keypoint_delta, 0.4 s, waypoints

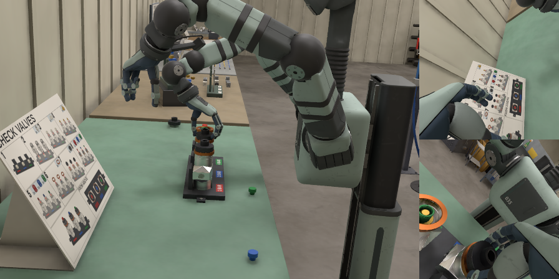R 9 408 1404, 0 100 1, 99 0 -10, 46, tips 13 10 105, 17 69 106, 3 70 105, -10 64 102. L -133 232 1044, 1 100 0, 76 -1 -65, 66, tips 13 0 105, 20 -79 106, 5 -78 106, -8 -34 55. Base. Camera 547, 2 29 96, 100 -5 0

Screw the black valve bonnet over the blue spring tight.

R502501500523499520477499478t501511499i500493499m500495499r500499500 L500500500497500503504500497t500500500i500500500m500500500r500500500 B500500500
